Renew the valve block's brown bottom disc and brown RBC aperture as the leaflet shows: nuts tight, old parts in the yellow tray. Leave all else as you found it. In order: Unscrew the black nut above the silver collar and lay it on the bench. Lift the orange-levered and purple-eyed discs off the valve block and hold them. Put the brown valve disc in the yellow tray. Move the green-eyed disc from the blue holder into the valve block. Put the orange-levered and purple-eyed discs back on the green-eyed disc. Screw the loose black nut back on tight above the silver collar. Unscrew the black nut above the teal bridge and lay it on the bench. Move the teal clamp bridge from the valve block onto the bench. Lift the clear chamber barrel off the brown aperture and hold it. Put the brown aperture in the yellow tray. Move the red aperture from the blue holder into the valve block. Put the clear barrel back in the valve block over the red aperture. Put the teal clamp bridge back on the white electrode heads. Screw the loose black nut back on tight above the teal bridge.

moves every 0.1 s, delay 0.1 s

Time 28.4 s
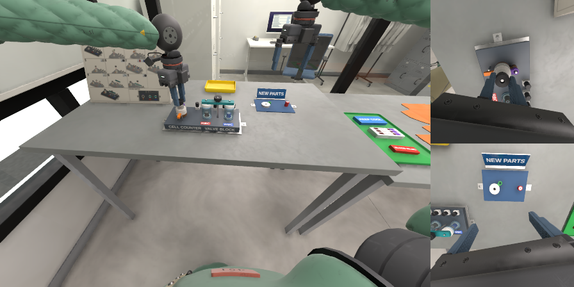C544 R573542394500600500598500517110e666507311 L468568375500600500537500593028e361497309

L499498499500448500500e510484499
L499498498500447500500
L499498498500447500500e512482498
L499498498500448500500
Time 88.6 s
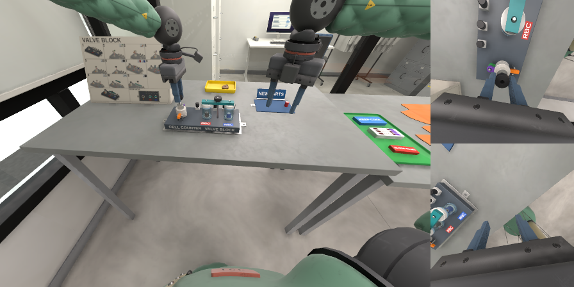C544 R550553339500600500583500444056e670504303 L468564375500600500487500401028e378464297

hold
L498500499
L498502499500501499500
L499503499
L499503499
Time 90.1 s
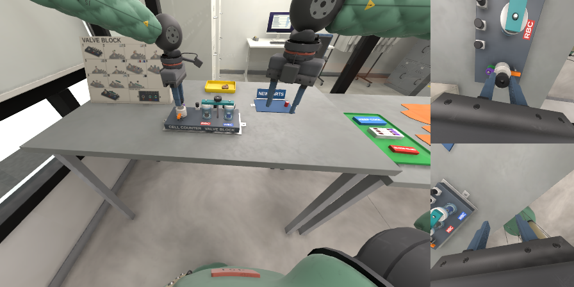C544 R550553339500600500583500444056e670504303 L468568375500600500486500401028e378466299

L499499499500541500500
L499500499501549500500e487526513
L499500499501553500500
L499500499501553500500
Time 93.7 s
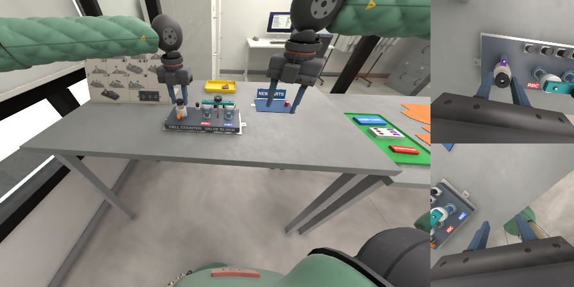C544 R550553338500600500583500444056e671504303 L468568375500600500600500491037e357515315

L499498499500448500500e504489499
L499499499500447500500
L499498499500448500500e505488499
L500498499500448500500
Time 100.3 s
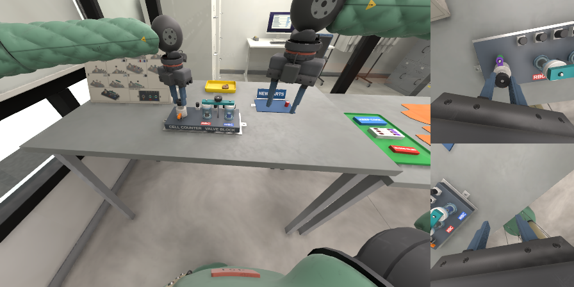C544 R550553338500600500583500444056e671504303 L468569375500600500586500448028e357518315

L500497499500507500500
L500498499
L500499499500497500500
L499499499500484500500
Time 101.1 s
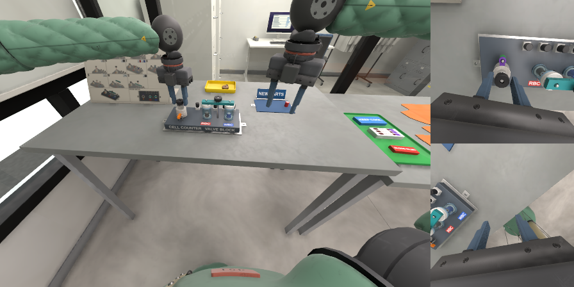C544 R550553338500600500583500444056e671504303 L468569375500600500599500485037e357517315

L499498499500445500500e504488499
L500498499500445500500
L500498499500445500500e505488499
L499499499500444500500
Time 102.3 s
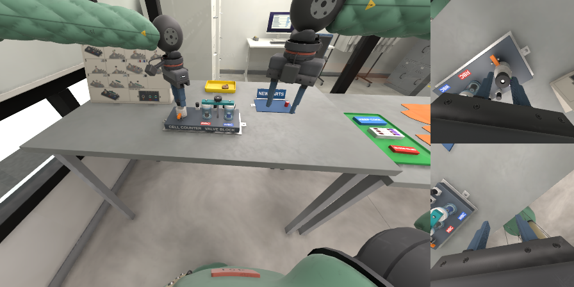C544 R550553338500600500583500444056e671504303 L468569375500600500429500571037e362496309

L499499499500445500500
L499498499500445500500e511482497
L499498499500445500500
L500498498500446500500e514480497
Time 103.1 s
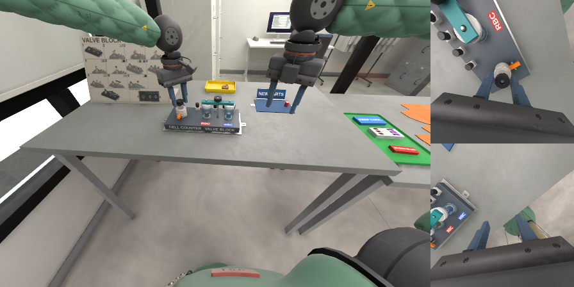C544 R550553338500600500583500444056e670504303 L468569375501600500429500429037e369478303

hold
hold
L499498499500500500483
hold
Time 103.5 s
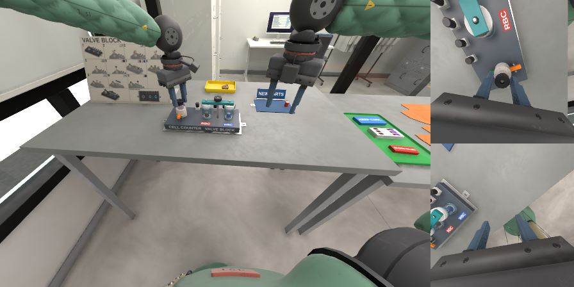C544 R550553339500600500583500444056e670504303 L468569375501600500439500421037e371476302

hold
hold
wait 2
L500499499501516500500e500508506
L500499499501532500500
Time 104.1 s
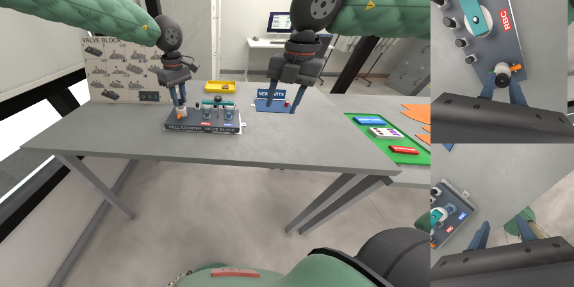C544 R550553338500600500583500444056e671504303 L468569375500600500437500422028e371476302

L500499499500543500500
L500499499500552500500e490525513
L500499499501555500500
L500499499501557500500e491526512
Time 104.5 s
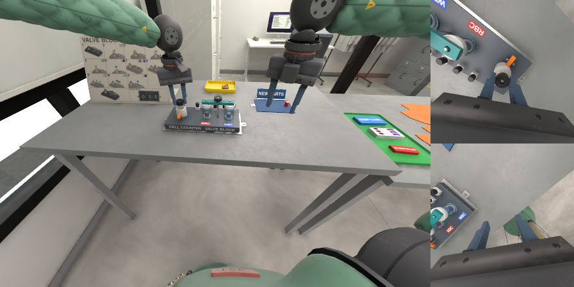C544 R550553338500600500583500444056e671504303 L468569375500600500402500480028e367483305

L500499499500555500500
L500499499500555500500e494524510
L500499499500556499500
L500499499500557499500e495523510
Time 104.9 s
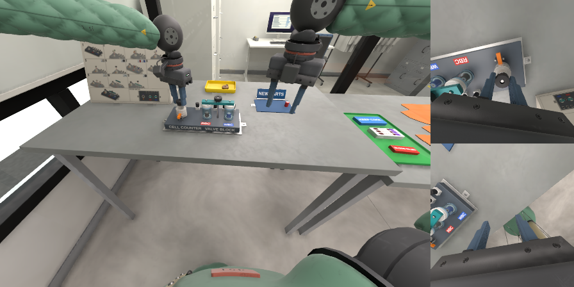C544 R550553338500600500583500444056e671504303 L468568375500600500425500567028e362494309

L500499499500556499500
L500499499500555499500
L500499499500555499500e496522508
L500499499500555499500
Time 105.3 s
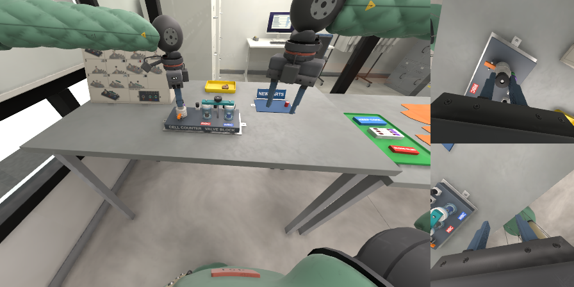C544 R550553338500600500583500444056e671504303 L468569375500600500490500599028e360501311

L500499499500555499500e498520508
L500499499500556499500
L500499499500556499500e499520508
L500499499500556500500
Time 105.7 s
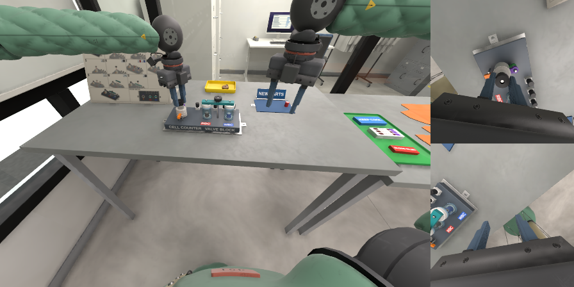C544 R550553338500600500583500444056e671504303 L468569375500600500566500575028e358508313

L500499499500556500500e500517507
L500499499500556500500
L500499499500556500500e500518507
L500499499500555500500
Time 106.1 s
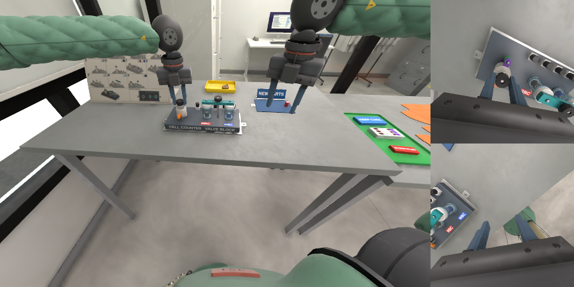C544 R550553338500600500583500444056e671504303 L468569375500600500600500501028e357514314

L500499499500547500500e501514506
L500499499500537500510
L500499499500522500509
hold
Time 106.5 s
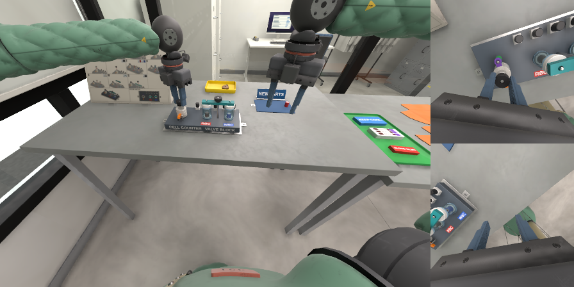C544 R550553338500600500583500444056e671504303 L468569375500600500580500439034e357520316

hold
L499499499500497500500
L498499498500485500500
L498498498500470500500e502495500
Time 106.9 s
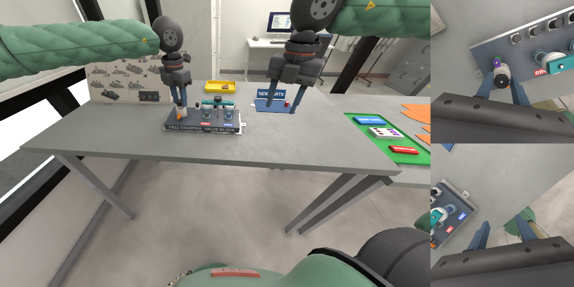C544 R550553338500600500583500444056e671504303 L468569375500600500582500442037e357520316

L499498499500457499500
L500498499500448499500e504489499
L499499499500446500500
L499498499500445500500e504488499
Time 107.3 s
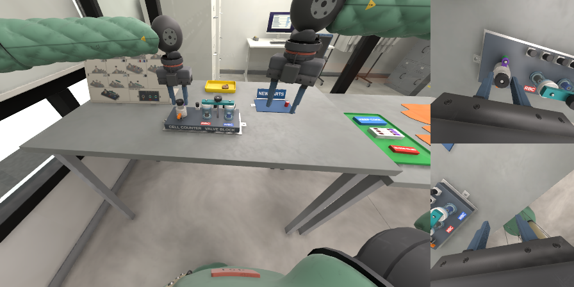C544 R550553338500600500583500444056e671504303 L468569375500600500599500515037e357514314

L499499499500444500500
L499498499500444500500e505487499
L499499499500444500500
L500498499500445500500e505487499
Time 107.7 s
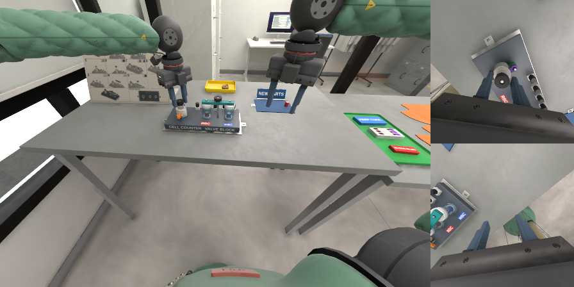C544 R550553338500600500583500444056e671504303 L468569375500600500563500578037e358509313

L500499498500444500500
L500498498500446500500e506486498
L499499499500446500500
L499498499500445500500e507485498
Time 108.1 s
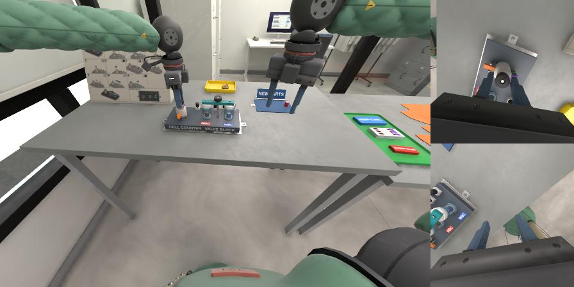C544 R550553338500600500583500444056e671504303 L468569375500600500485500599037e360502311

L499498499501445500500
L500498499501444500500e508484498
L499499499500444500500
L499499499500444500500e510482497
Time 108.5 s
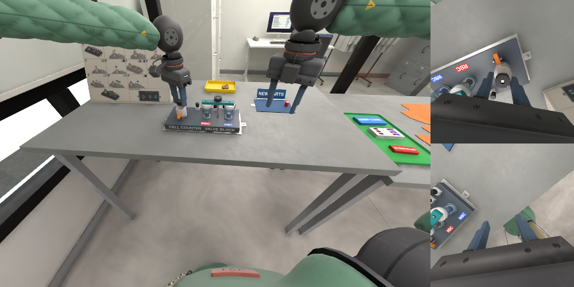C544 R550553338500600500583500444056e671504303 L468569375500600500416500555037e362494309

L499499498500445500500
L500498498500444500500e512481497
L500498499500445500500
L499498499500447500500e514481497
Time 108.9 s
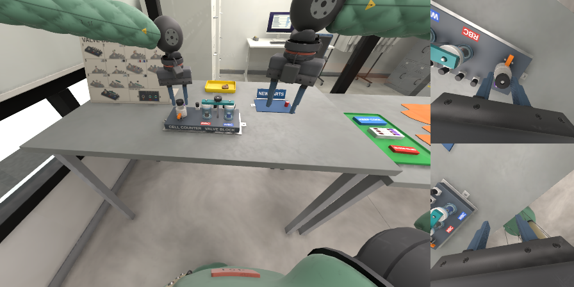C544 R550553338500600500583500444056e671504303 L468569375500600500403500475037e366485306

L499498499500453500500
L499498499500463500500
L499499499500478500500
hold
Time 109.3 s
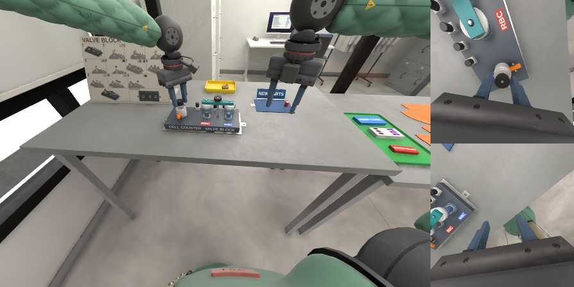C544 R550553338500600500583500444056e670504303 L468569375500600500437500422037e370477303

hold
L499499499500500500483
hold
hold
hold
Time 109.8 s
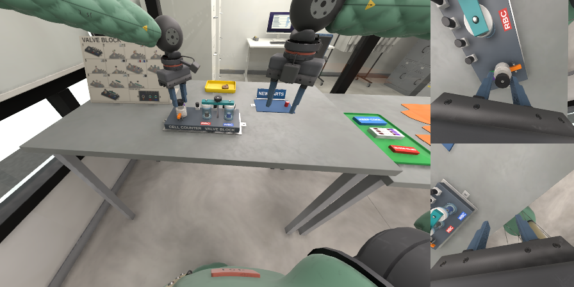C544 R550553338500600500583500444056e670504303 L468569375500600500439500421032e371476303

hold
hold
L499498499501515500500
L499498499501531500500e494515508
L499498499501542499500
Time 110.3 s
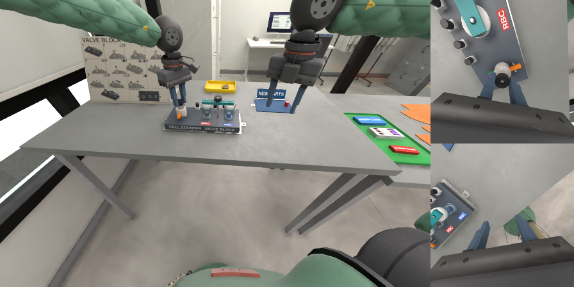C544 R550553339500600500583500444056e670504303 L468569375500600500432500427028e370478303

L499498499500551499500e491524511
L500498499500553499500
L500498499501555499500
L500498499500554499500e493524511
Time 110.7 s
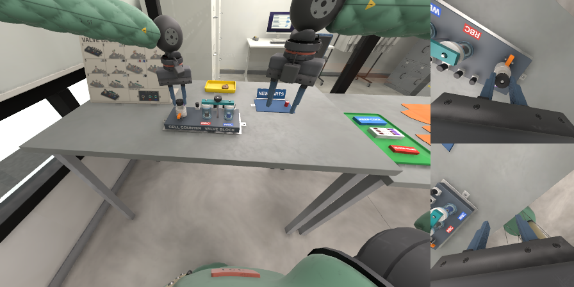C544 R550553338500600500583500444056e670504303 L468569375500600500401500489028e366486306

L500498499500553499500
L500498499500553499500
L499498499500555499500e495523509
L499498499500554499500
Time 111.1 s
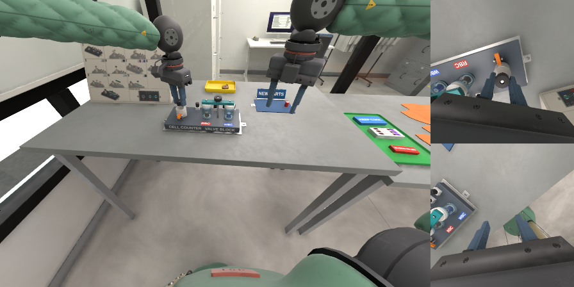C544 R550553338500600500583500444056e671504303 L468569375500600500424500564028e362495309

L500498499500554499500e496521509
L500498499500554499500
L500498499500554499500e498520508
L500498499500554499500
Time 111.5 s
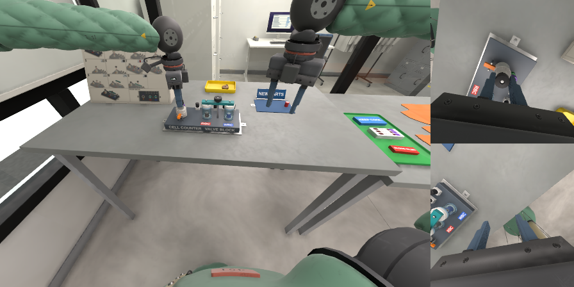C544 R550553338500600500583500444056e671504303 L468569375500600500495500600028e359503311

L500498499500554500500e499519508
L499498499500554500500
L499498499500554500500e499517507
L499498499500555500500
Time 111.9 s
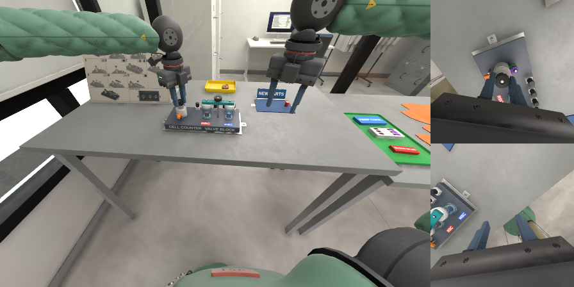C544 R550553338500600500583500444056e671504303 L468569375500600500576500565028e358511313

L499498499500555500500e501516507
L500499499500554500500
L500499498500553500500e501515506
L499499498500549500500
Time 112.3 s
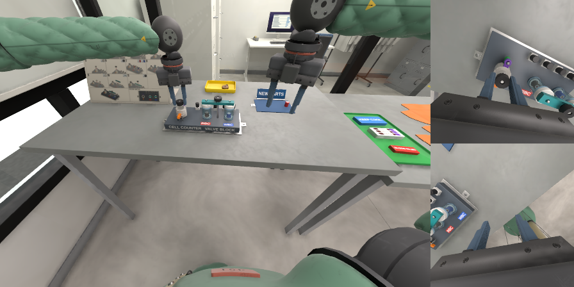C544 R550553338500600500583500444056e671504303 L468569375500600500600500502030e357516315

L499499499500539500500
L500499499500522500500
hold
hold
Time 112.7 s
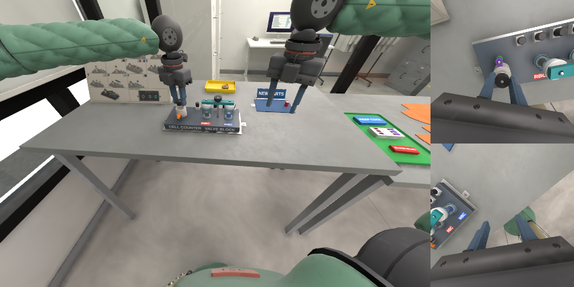C544 R550553338500600500583500444056e671504303 L468569375500600500586500449029e357519316

hold
L499499499500501500510
hold
hold
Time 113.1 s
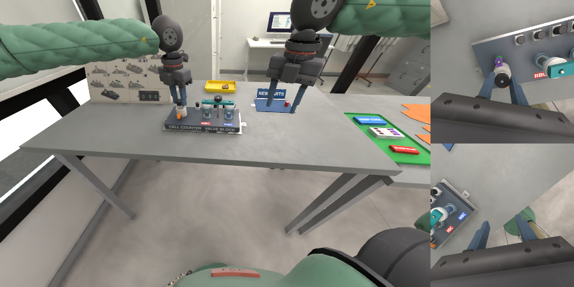C544 R550553338500600500583500444056e671504303 L468569375500600500586500448039e357519316

hold
L499495498
L499488498
L501480499500501499500e504492501
L504474499500502499500
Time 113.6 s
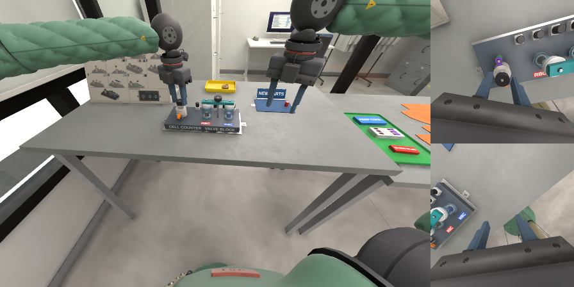C544 R550553338500600500583500444056e671504303 L468567375500600500585500448039e357519316

L514474497500505500500
L528478496500508500500
L540485496500512500500e533492522
L548491496500515500500e538494525
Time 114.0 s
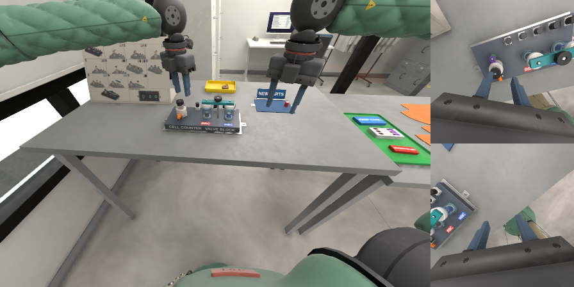C544 R550553338500600500583500444056e671504303 L477556374500600500580499440039e366512321

L551495495501515500500e542498527
L550499494501514500500e542501526
L542503494500512500500e536504522
L530507496500508499500e527506516
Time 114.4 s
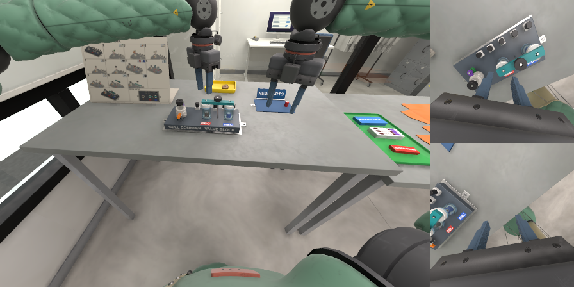C544 R550553338500600500583500444056e670504303 L496555373500600500567500426039e378511328

L517511498500504499500e516509511
L506514498
L500514498
L499509499
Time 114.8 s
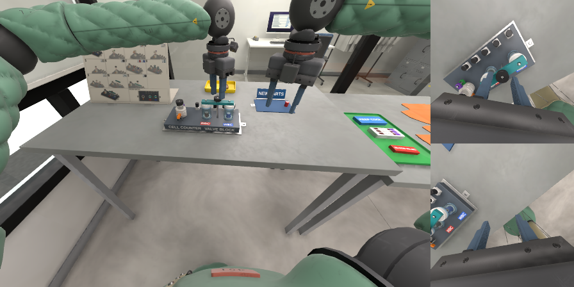C544 R550553338500600500583500444056e670503303 L505560372500600500560500420039e385513333

L499505499
hold
hold
L499499499500500500481
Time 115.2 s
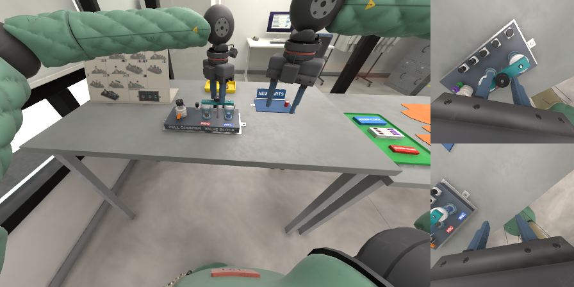C544 R550553338500600500583500444056e670504303 L505564372500600500561500420039e385515333

hold
hold
hold
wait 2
L499498499501486500500
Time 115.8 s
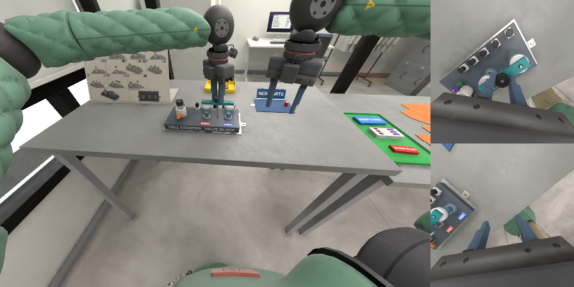C544 R550553338500600500583500444056e670504303 L505564372500600500561500420028e385515333

L499498499500470500500
L499498499500459500500e504489498
L499498499500451500500
L499498499500448500500e505485497
